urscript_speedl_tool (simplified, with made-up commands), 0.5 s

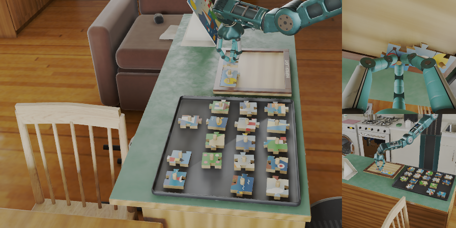R 171 817 1526, 0 100 0, -43 0 -90, 8, tips 0 -12 151, 10 6 151, -11 6 151. Base. Camera 879, -4 57 82, 100 7 0

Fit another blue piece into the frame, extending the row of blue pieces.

speedl(in_tool([0.000, 0.000, 0.006, 0.00, 0.00, 0.00]), a=5)
rq_move(255)
set_thumb([0.000, 0.000, 0.000])
set_index([0.002, 0.001, 0.001])
set_middle([-0.002, 0.001, 0.002])
set_base([0.000, 0.000, 0.000])
